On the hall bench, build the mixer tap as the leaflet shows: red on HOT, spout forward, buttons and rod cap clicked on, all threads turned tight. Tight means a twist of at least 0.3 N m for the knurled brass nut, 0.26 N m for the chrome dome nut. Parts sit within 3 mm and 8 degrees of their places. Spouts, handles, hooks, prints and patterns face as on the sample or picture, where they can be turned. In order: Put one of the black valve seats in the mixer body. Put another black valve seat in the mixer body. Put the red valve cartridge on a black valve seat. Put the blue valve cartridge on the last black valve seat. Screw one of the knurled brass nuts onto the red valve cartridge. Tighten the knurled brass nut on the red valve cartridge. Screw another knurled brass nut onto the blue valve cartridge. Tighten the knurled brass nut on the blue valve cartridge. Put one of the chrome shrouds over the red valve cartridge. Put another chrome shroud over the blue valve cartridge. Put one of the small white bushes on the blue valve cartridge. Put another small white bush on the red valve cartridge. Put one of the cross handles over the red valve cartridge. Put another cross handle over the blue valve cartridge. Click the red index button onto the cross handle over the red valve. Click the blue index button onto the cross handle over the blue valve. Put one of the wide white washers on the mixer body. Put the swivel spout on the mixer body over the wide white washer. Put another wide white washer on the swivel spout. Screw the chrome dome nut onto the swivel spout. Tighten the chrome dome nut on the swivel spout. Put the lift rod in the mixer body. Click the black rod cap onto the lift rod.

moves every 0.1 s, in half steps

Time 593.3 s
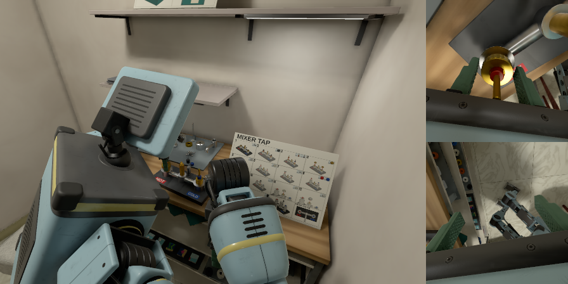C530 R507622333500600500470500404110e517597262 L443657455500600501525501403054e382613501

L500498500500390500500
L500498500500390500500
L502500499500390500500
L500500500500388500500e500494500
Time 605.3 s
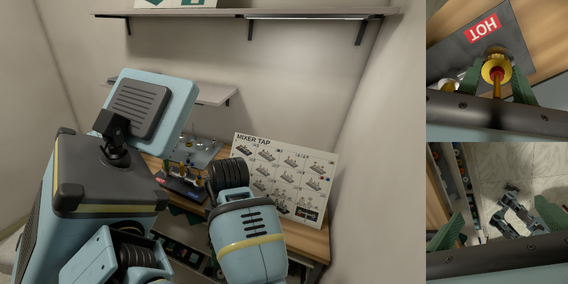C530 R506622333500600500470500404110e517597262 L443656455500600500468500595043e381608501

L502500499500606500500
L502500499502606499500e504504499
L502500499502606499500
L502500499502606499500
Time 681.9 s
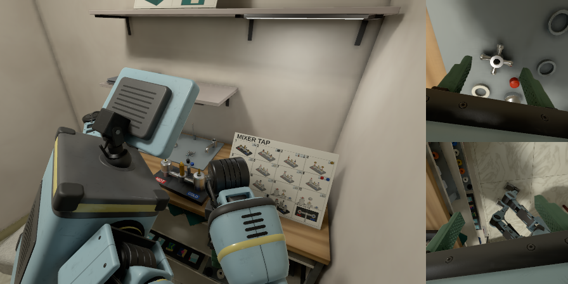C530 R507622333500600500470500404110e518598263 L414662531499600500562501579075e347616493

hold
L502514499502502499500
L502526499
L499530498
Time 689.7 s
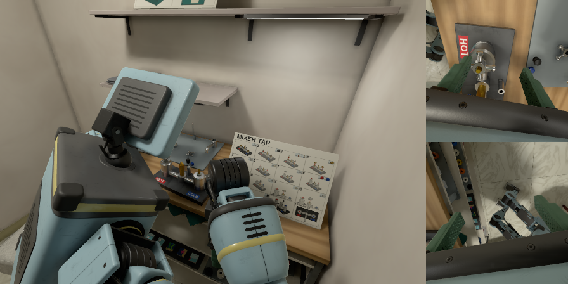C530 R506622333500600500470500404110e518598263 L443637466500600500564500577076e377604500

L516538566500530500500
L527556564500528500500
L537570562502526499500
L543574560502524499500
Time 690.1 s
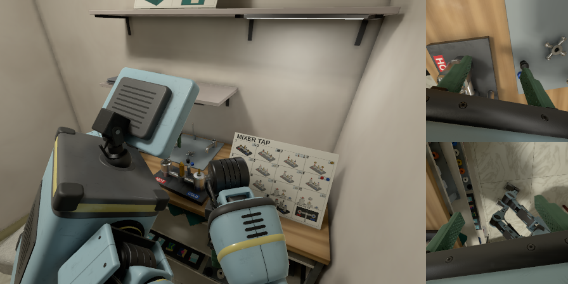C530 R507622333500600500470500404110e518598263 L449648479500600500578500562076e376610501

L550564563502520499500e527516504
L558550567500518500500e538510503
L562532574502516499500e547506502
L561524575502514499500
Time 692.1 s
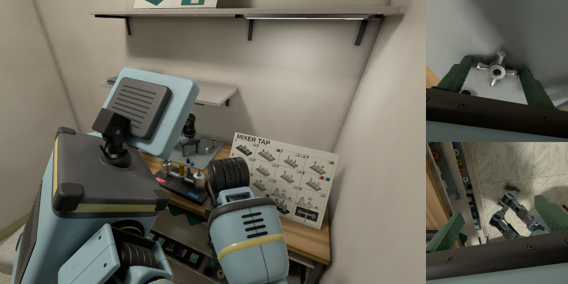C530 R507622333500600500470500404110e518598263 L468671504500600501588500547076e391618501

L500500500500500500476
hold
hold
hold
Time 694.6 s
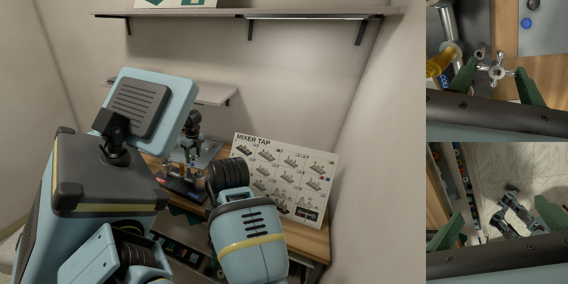C530 R507622333500600500470500404110e518597262 L478647458500600501567499574059e412606496

L529450418500480500500e564460466
L529454418500480500500e562462463
L525466420499482498500e558466461
L520482426497484499500
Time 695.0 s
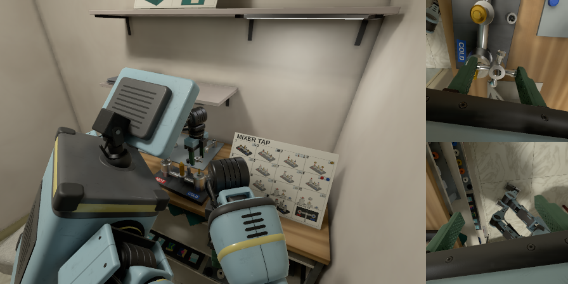C530 R507622333500600500470500404110e518598263 L484637440500600501556499583059e425597488

L515498441498488501500
L510506457500492500500
L506508477
L503504493500498500500
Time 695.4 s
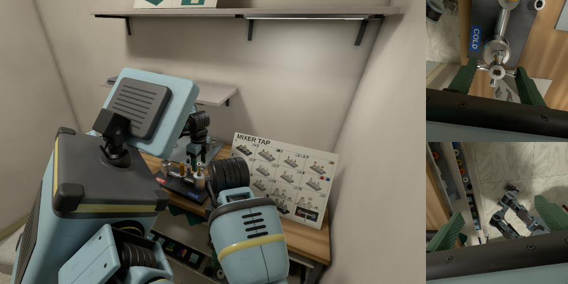C530 R507622333500600500470500404110e518598263 L486637430500600501550499586059e432596483

hold
hold
L498506501
L497512502
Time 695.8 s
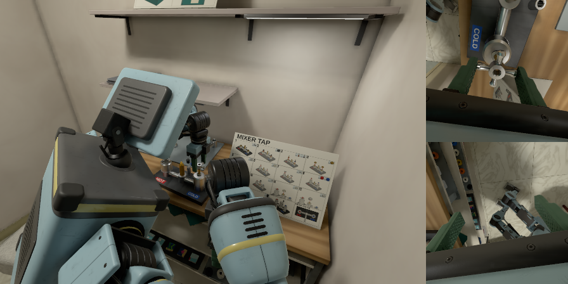C530 R507622333500600500470500404110e518598263 L486638430500600501550499587059e432596484

L498516501
L500516500
L500522500
L500528500
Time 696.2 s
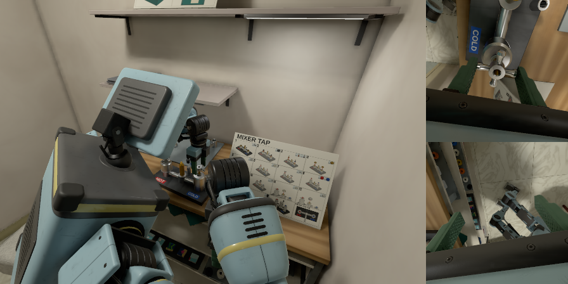C530 R507622333500600500470500404110e518598263 L486641430500600501550499587059e432598484

L500528500
L498528501
L498524501
L500522500
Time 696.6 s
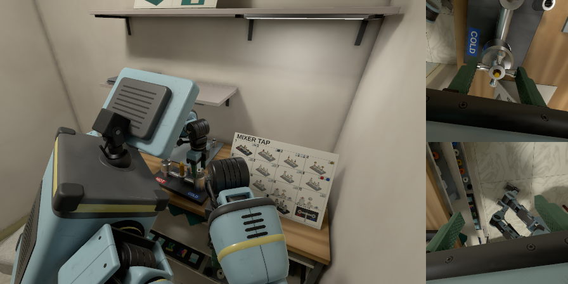C530 R507622333500600500470500404110e518598263 L486646430500600501550499587059e432601485

L500522500
L500524500
L498526501
hold
hold
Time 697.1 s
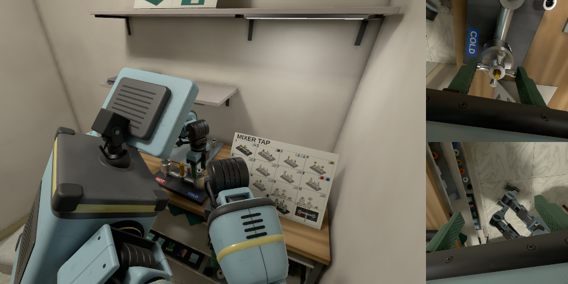C530 R506622333500600500470500404110e518598263 L486647430501600501550499587059e431601485

hold
L500520500
L500514500
L500508500
L498504501498500501514
L498502501
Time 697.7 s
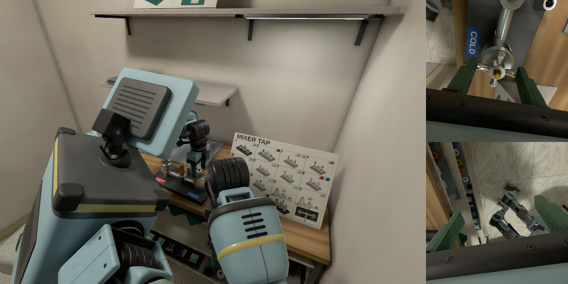C530 R507622333500600500470500404110e518598263 L486647430500600501550500587067e432601485

L500500500500500500500
hold
L500496500
L500480500
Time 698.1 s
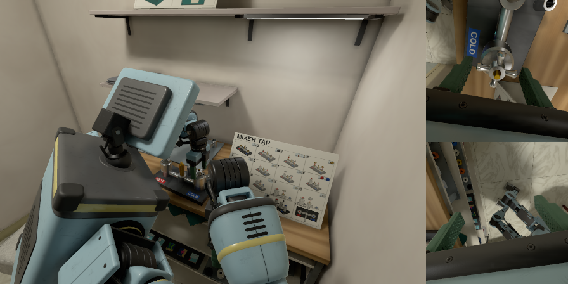C530 R507622333500600500470500404110e518598263 L486647430500600501550499587073e432601485

L501462502
L499460506
L498468516e489482502
L495478539e475486512
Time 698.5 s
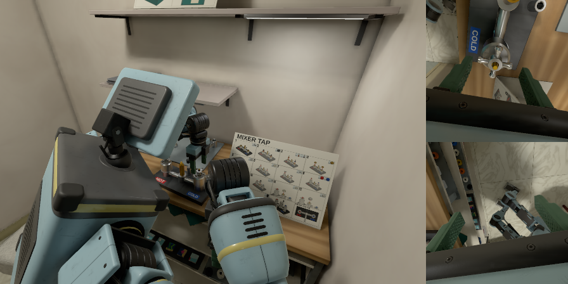C530 R507622333500600500470500404110e518598263 L485639432500600501550499587073e430597485

L488488564500500500460
L478500578
L471514582
L462532586
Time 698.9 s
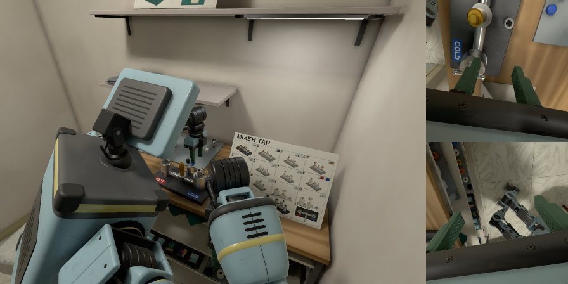C530 R507622333500600500470500404110e518598263 L481639447500600500550500587042e420599491

L453546588
L447554585e413532535
L444552582
L441548581
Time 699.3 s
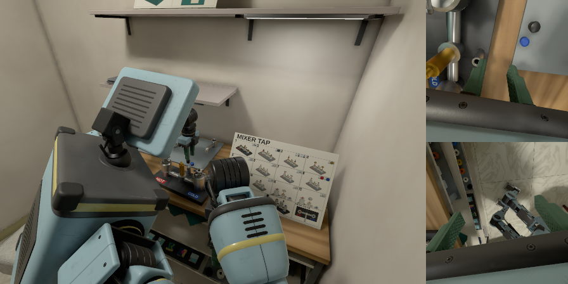C530 R507622333500600500470500404110e518597262 L471649466500600500550500587033e401606499

L438546583
L438538586
L437532589
L438524591
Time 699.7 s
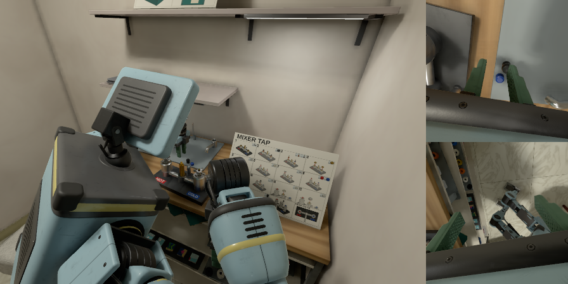C530 R507622333500600500470500404110e518598262 L457658484500600500550500587033e382613501

L437518592
L441510594
L443506597
L447502599e454496493
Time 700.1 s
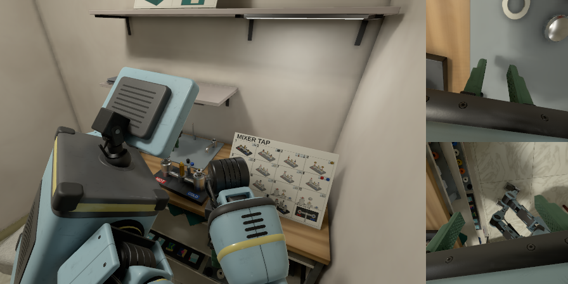C530 R507622333500600500470500404110e518598262 L444660505500600500550500586033e367615500

L448502601
L449502600
L452506593
L463510576
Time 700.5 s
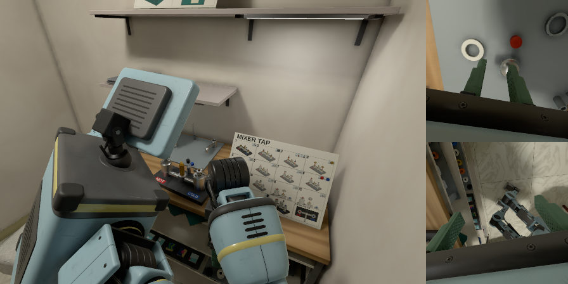C530 R507622333500600500470500404110e518598263 L433661526500600500550500587033e361615498

L474510554
L488506528
L496502508
hold
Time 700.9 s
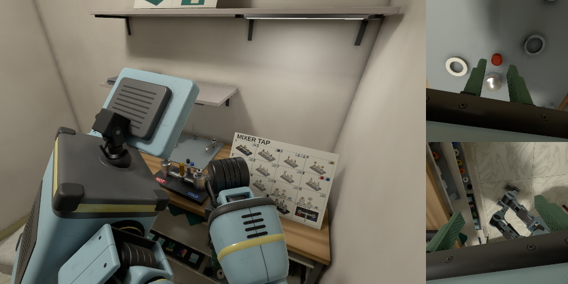C530 R507622333500600500470500404110e518598263 L430663533500600500550500587033e361615498

hold
L500510500
L500522500
L500528500
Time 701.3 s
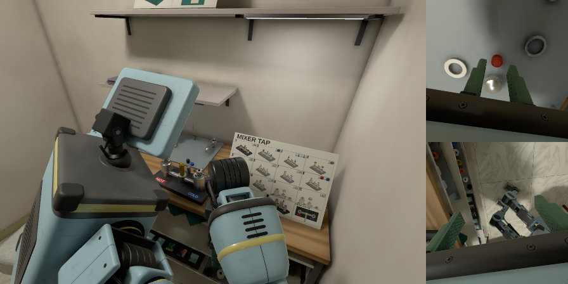C530 R507622333500600500470500404110e518598263 L430665533500600500550500587033e361616498

L502526499
L500524500
L500522500
L500514500
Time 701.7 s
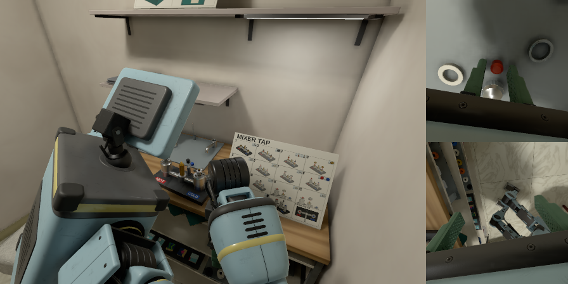C530 R507622333500600500470500404110e518598263 L430670533500600500550500587033e361617498

hold
hold
L500500500500500500475
hold
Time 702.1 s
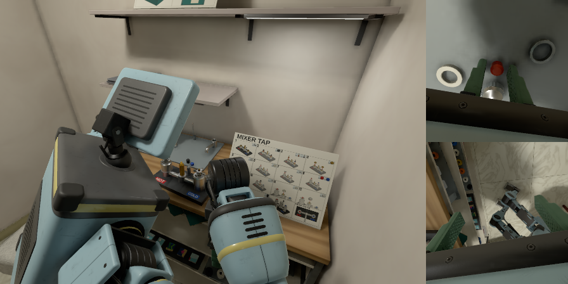C530 R507622333500600500470500404110e518598263 L430671533500600500550500587029e361617498

hold
hold
L500498500
L500488500
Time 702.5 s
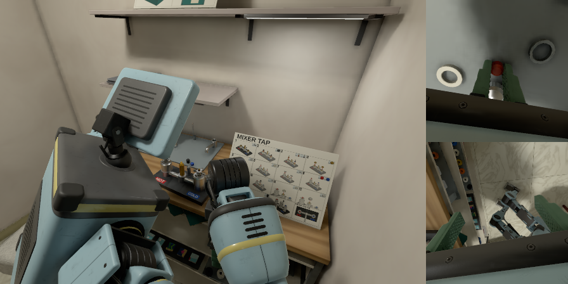C530 R507622333500600500470500404110e518598263 L430670533500600500550500587018e361617498

L500476500
L499470498
L500472500
L500484500
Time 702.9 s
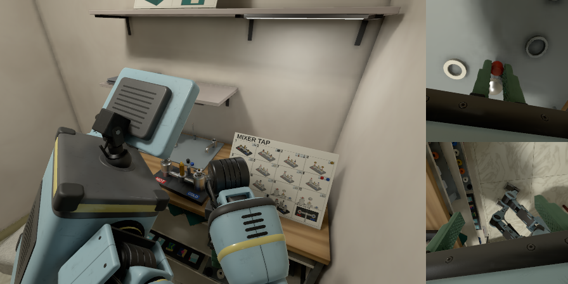C530 R507622333500600500470500404110e518598263 L430665533500600500550500587018e361616498

hold
L500500500
hold
L501498497
L501492480
L502484460
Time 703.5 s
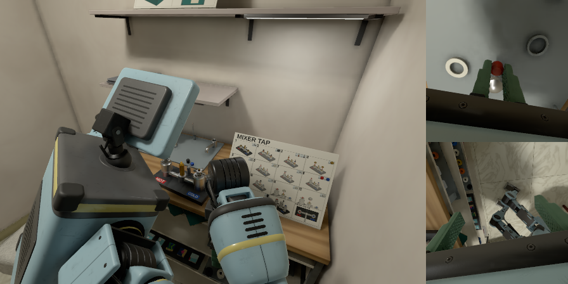C530 R507622333500600500470500404110e518598263 L430664531500600500550500587018e360616498

L503482433
L507484411
L509490397
L513492392
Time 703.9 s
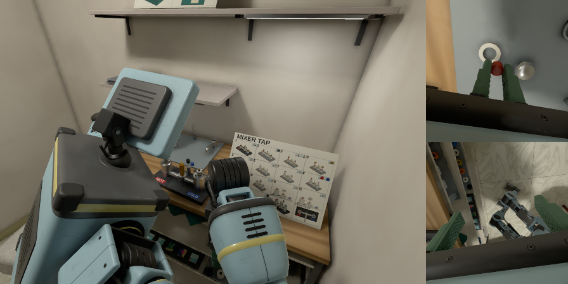C530 R507622333500600500470500404110e518598263 L431661517500600501550499587018e356616496

Re500500500 L516486395e503490501
L517478397
L519464400
L520454404
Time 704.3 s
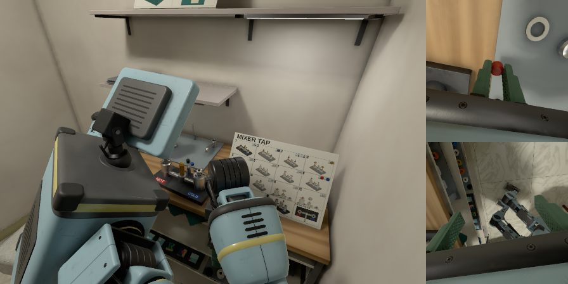C530 R507622333500600500470500404110e518598263 L434656492500600501550499587018e358614497

L520442412
L520436416
L522434419e556466511
L521438420e562458506
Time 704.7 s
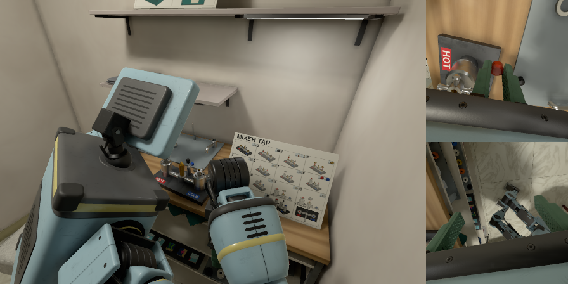C530 R507622333500600500470500404110e518598263 L439643473500600501550499587018e369608499

L519456424
L518476430
L515494441
L513504455
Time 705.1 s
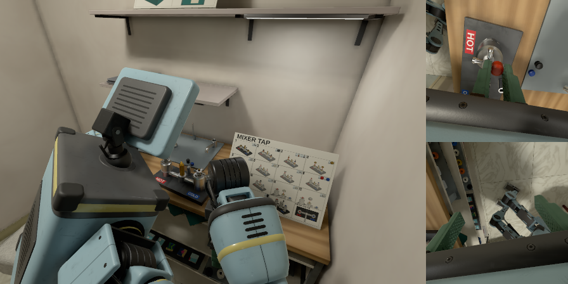C530 R507622333500600500470500404110e518598263 L442636458500600501550499587018e381602500

L506506474
L502504492
hold
hold
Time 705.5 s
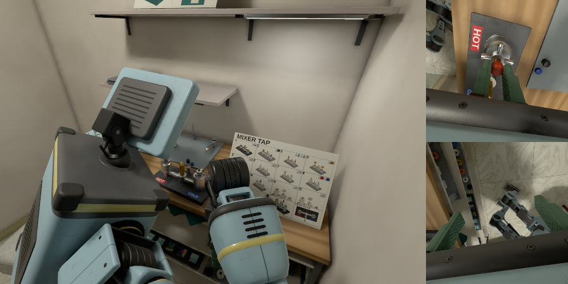C530 R507622333500600500470500404110e518598263 L443637455500600500550500587018e383602500

L501508502
L501514502
L498516501
L498514501
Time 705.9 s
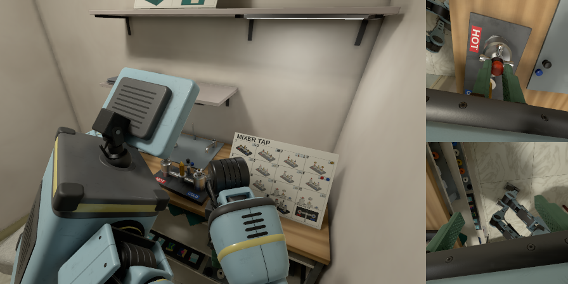C530 R507622333500600500470500404110e518598263 L443639455500600500550500587018e383603500

L500510500
hold
hold
hold
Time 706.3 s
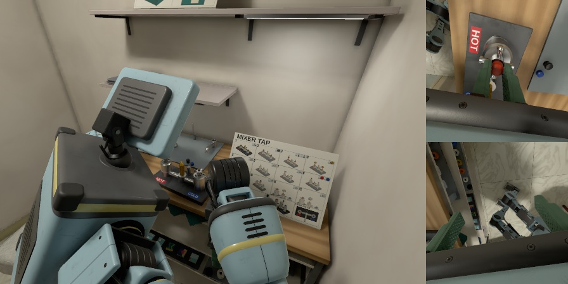C530 R507622333500600500470500404110e518598263 L443641455500600500550500587018e383604500

L500508500
L500516500
L500520500
L501526502
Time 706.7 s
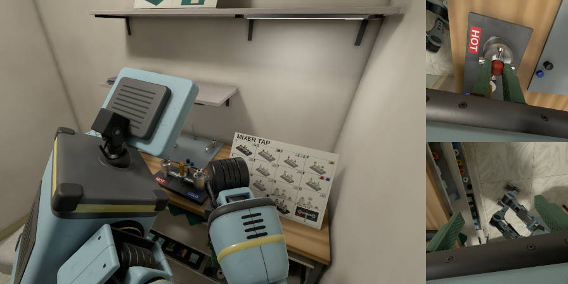C530 R506622333500600500470500404110e518598263 L443642455500600501550499587018e383604500

L501534502
L499542503
L499544503
L502502503500500500500
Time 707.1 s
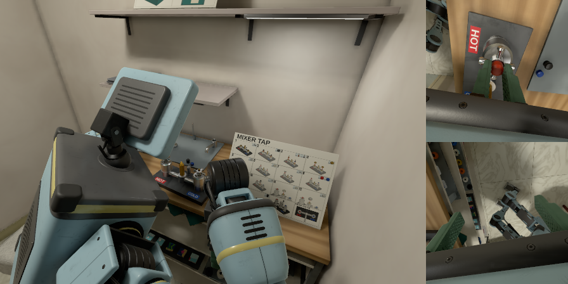C530 R506622332500600500470500404110e518598263 L443642455501600501550499587018e382605500

hold
L502502503500500500500
hold
hold
L502500503
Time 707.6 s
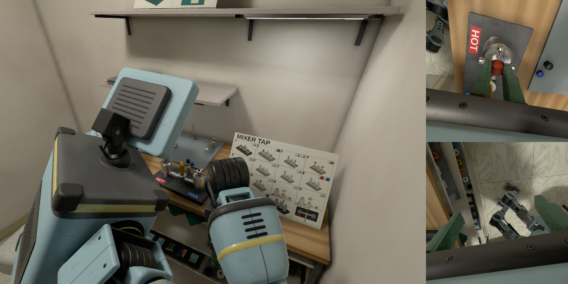C530 R507622333500600500470500404110e518598263 L443642455500600500550500586018e383605500

L503496505
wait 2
L503496505500498500514
hold
L503496505502500499500
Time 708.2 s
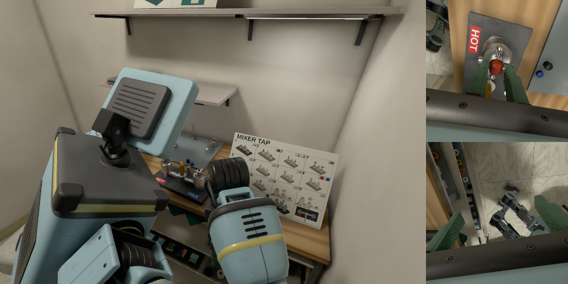C530 R507622333500600500470500404110e518598263 L444641455500600500549500587032e383605500

hold
L500492500
L503480501
L512470507
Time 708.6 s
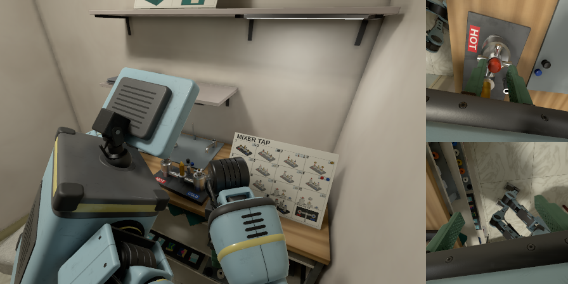C530 R507622333500600500470500404110e518598263 L444639456501600501550499587032e383604500

L528470517
L541480525
L544496528
L545520530e523504499
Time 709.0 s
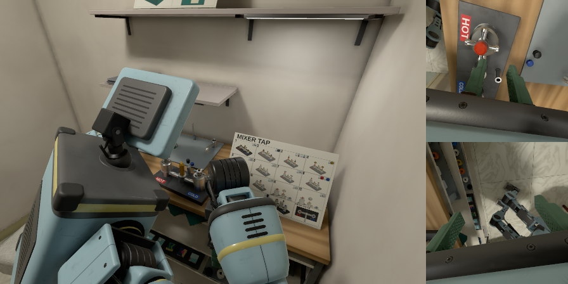C530 R507622333500600500470500404110e518598263 L450635460500600501550499587032e389603500

L548544535e520516501
L550564541e518524502
L550578546
L553580549
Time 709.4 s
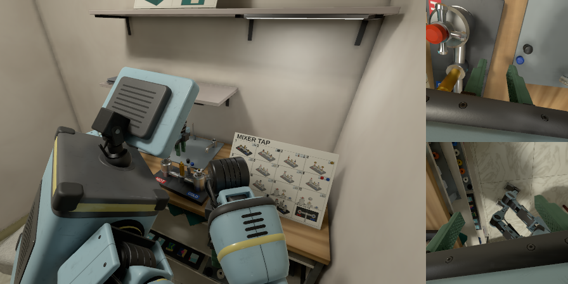C530 R507622333500600500470500404110e518597262 L462647469500600500550500587032e393607500

L555578552
L550564548
L538550537
L522530521
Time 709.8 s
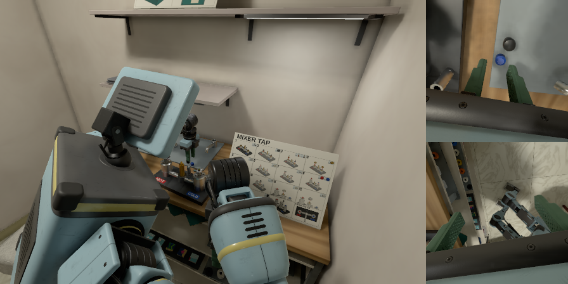C530 R507622333500600500470500404110e518598262 L472661479500600500550500587032e398614500

L510512508
hold
hold
hold
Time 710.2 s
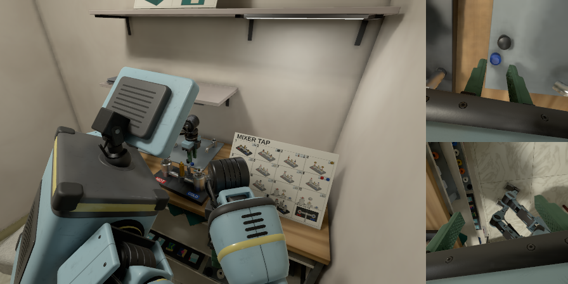C530 R507622333500600500470500404110e518597262 L473663479500600501550499587032e399614500

L499510498
L498522497
L496526498
L497526499
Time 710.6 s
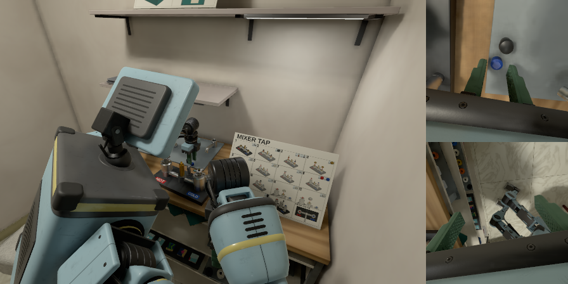C530 R507622333500600500470500404110e518598262 L473667479500600501550499587032e398616500

L500524500501500502500
L500520500
L502512499
L500504500
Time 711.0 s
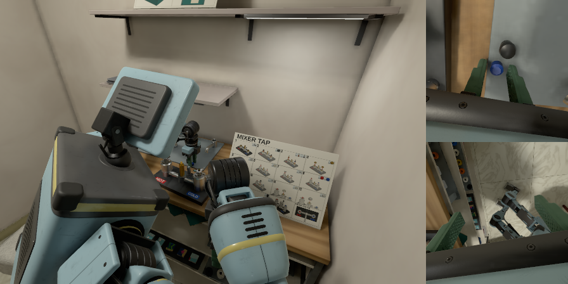C530 R507622333500600500470500404110e518598262 L473671479500600501550499587032e399618500

hold
L500500500500500500476
hold
L500500500
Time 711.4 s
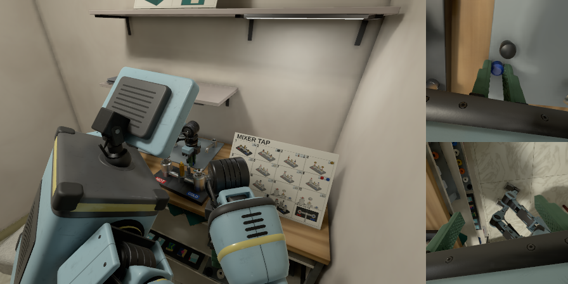C530 R507622333500600500470500404110e518598262 L473671479500600501550499587019e399618500

hold
L500498500
L500488500
L500476500e498486501
L500470500e500480500
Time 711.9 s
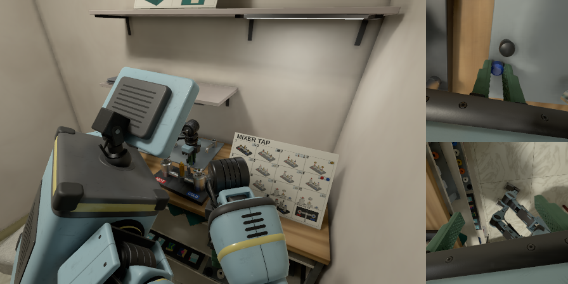C530 R507622333500600500470500404110e518598263 L473668479500600501550499587018e399616500

L499472498
L500482500
hold
hold
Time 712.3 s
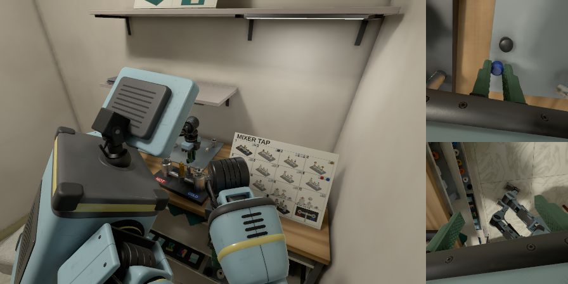C530 R507622333500600500470500404110e518598263 L473664479500600501550499587018e399614500

hold
L504488485
L510474469
L516458448
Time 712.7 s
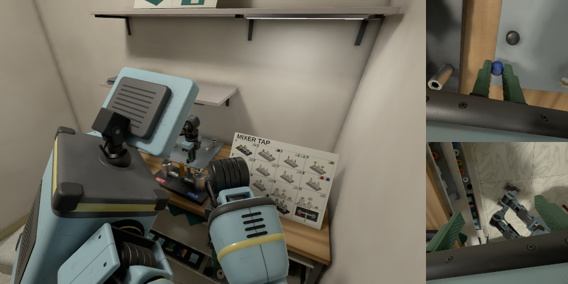C530 R507622333500600500470500404110e518598263 L474661475500600501550499587018e401613500

L520450433
L522444422
L523444417
Re499500498 L522446415e556464476
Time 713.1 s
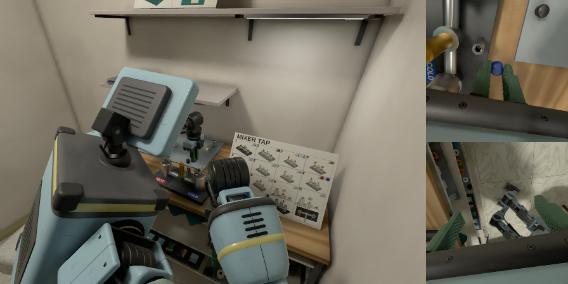C530 R507622333500600500470500404110e518598263 L479649458500600501550499587018e411608496

L520446416e557458471
L520444419497500499500
L520446423
L518464430
